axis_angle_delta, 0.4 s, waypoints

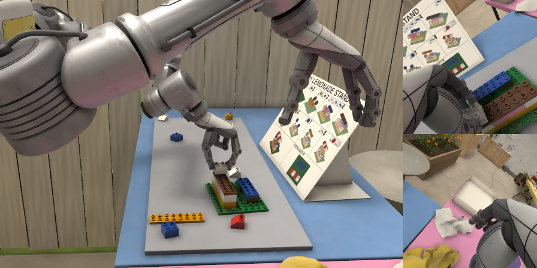R 689 -400 351, 0 0 -100, 100 0 0, 104, tips 9 -10 133, 25 112 135, 7 113 135, -11 113 131. L 591 9 90, 1 0 -100, -99 -13 -1, 25, tips 15 -29 134, 26 -71 136, 7 -71 135, -11 -47 60. Base. Camera 447 -998 538, 9 94 -34, 100 -8 2

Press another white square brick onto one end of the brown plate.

right position: 0.0 0.0 0.0
left position: -0.1 0.0 -0.4; gripper: 1.1; thumb: 0.3 -3.2 -1.2; index: -0.2 1.7 -0.6; middle: -0.1 1.6 -0.6; ring: 0.0 0.1 0.0
